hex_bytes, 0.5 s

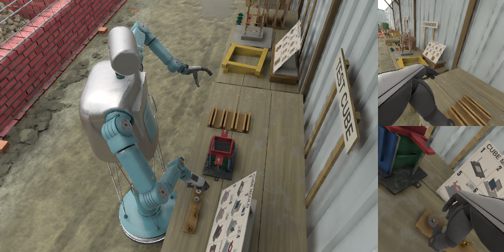R 17 1373 807, 0 100 0, 97 0 -25, 26, tips 16 19 107, 16 75 107, 6 43 74. L 78 1146 1449, 63 64 -44, -57 0 -82, 96, tips 15 26 115, 21 -119 116, 4 -120 117. Base. Camera 1421, -2 73 68, 100 2 0

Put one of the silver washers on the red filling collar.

81082A9808177FD7F1BAF800800800800800800800800800800800800800800800000800800800800800800800800800800800800
